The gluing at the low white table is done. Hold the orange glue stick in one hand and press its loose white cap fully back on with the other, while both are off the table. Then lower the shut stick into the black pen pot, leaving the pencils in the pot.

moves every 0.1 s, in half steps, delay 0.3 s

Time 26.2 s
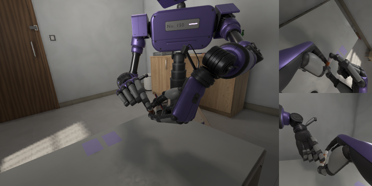C517 R513565394546563437484436425062t527522718i526642719m512578610r483574598l462573589e479578581 L516569396432540561513424564004t527440717i528398719m512421610r483425598l461427589e663520458

hold
hold
Rl500500501
hold
hold
hold
Rt501536494 Lt502468488i506532487
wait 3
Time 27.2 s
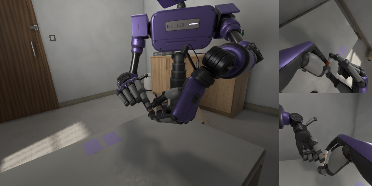C517 R513565394546563437484436425062t527523718i526642719m512579609r483575598l461574589e479578581 L516569396432540561513424564004t527440717i528398719m512421610r483425598l461427589e662520458

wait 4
Rr501500500
hold
hold
hold
Rr499500500
hold
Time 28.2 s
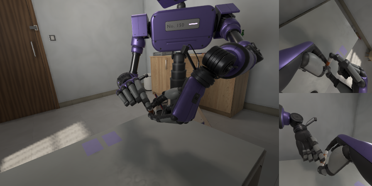C517 R513565394546563437484436425062t526523718i526642719m512579609r483575598l461574589e479578582 L516569396432540561513424564004t527439717i529398720m512421610r483425598l461427589e662520458

hold
hold
Rl500500499
hold
hold
hold
Rl501500500
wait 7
Rl500499500
hold
Rr500500499
hold
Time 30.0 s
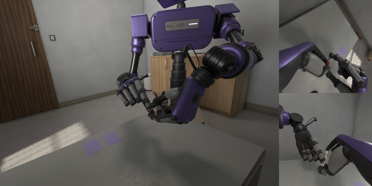C517 R513565394546563437484436425062t526523718i526642719m512579609r483575597l460574588e479578582 L516569396432540561513424564004t527439717i529398720m512421610r483425598l461427589e662520458

Rl500501500
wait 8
Rt502535494
Rl501500500
Rt502535495
hold
hold
Rt502530496i503471497
Rt501513499i501488499r501500500l499500500 Lt503468489
Rt500499500i500501500
Rt500498500i500502500
Rt500498500i500503500
Rt500497500i500503500
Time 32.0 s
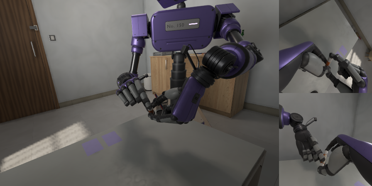C517 R513565394546563437484436425064t526521718i526643719m512579609r484575597l459574588e479578582 L516569396432540561513424564004t528440717i529398720m512421610r483425598l461427589e662520458

Rt500491500i499508500m500498507r499500505l501500504
Ri500505500m500499510r499497507l502498506
Rt500496500m499499510r499496512l503496510
Rm499500511r499497509l501498505
Rm500499509r499500506l502497506
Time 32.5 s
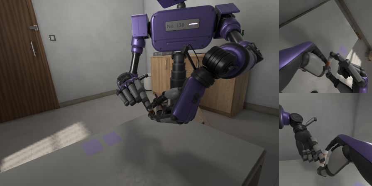C517 R513565394546563437484436425076t526512718i526651719m512577616r484574602l460573592e479578581 L516569396432540561513424564004t528440717i529398720m512421610r483425598l461427589e663520458

R494488510m500500507r499500504l501498505
R486478520m500500503r500500504
R478466521502500500500r500499503l500500503 L501496504496500501500
R475462516508500500500m500500501r500499502 L501496504492500502500
R481466506519498502500l501500501 L503496503484500502500
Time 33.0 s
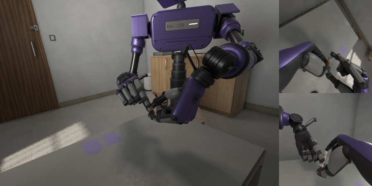C517 R511563396545563437484436425076t526512718i526651719m511576629r482571614l462568602e478578583 L516570396432540561513424564004t528440717i529398720m512421610r483425598l461427589e663520458

R492474500528498504500 L503492503477500505500
R497482497522500505500 L503492503480500504500
L501498504
hold
hold
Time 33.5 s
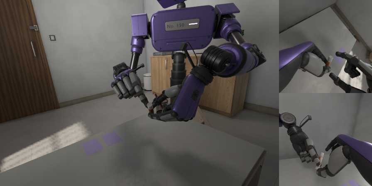C517 R507557398544573448485449415076t526512718i526651719m511576630r483570616l463568604e476576574 L517569396431547554515436575004t528440717i529398720m512421610r483425598l461427589e669524460

hold
hold
R498492500509500502500t501505500i500495500 L501496504486500503500
R499484496517500504500 L501492506471500507500
R501478496519500504500t500505500i500495500e496484429 L502492508467500508500
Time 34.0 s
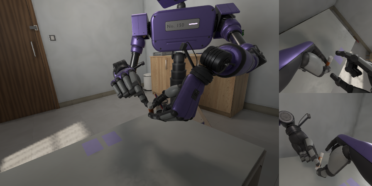C517 R507557398544573448486449415076t526512718i526651719m511576630r483570616l463568604e476576573 L516569396431547555515435575004t528440717i529398720m512421610r483425598l461427589e669524460

R501480496520502506500t500504500i500495500 L502494508467500508500
R501482496518502506500t500504500i500495500 L500496508467500508500
R502478498516502507500t500504500i500495500 L502496510469500507500
R502476500516504507500t500504500i500495500 L500494510469500509500
R502474500518504506500t500504500i500495500 L500496510469502509500e523528521
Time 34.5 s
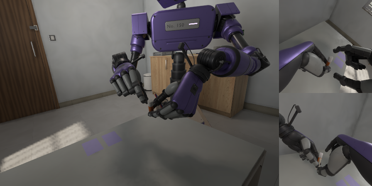C517 R506553398541582461485463408064t527519718i526643719m511576630r483570616l463568604e475573560 L517569396428558539518462591004t528440717i529398720m512421610r483425598l461427589e680532464

R506476501522504505500t500504500i500495500 L500498510469502509500e522528524
R508478500526504504500t500504500i500495500 L500498510469500509500e516532527
R510480500531502503500t500504500i500495500 L502496510473500508500
R509486496533502501500t500504500i500495500 L502498508481500506500
R516496490525502501500t500504500i500495500 L499500506491500504500
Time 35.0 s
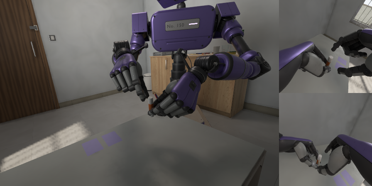C517 R507549399536590475482480404054t527525718i527635719m511576630r483570616l463568604e473567543 L517568396425563520520493598004t528440717i529398720m512421610r483425598l461427589e687540470

R524508486516500500500t500504500i500495500
R524514488t500504500i500495500
R519516494500500502500t500505500i500495500
Rt499505500i499495500
R505500503t499506500i499495500
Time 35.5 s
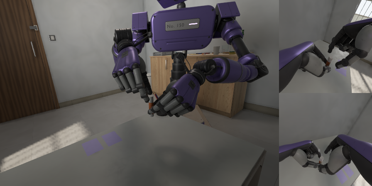C517 R512550397536593494480501402044t527531718i527627719m511576630r483570616l463568604e475559527 L517568396423562514520503598004t528440717i529398720m512421610r483425598l461427589e689544474

Rt500507500i500495500
Rt500508500i500494500
Rt501508500i500494500
Rt500507500i499494500
Rt500506500i499494500
